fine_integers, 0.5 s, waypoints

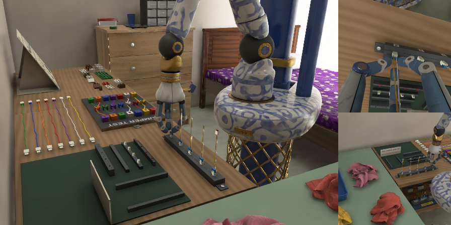R 339 -164 49, 5 1 -100, 75 66 5, 14, tips 0 -15 147, 13 7 147, -13 8 146. Camera 1073 298 430, -79 -50 -36, -54 84 1
33900,-16352,4853,12861,28244,522,1367,0,-1488,14669,1303,732,14654,-1259,753,14628

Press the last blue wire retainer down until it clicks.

33518,-16155,5539,14947,29553,400,2169,0,-1907,14667,1650,996,14654,-1607,925,14632
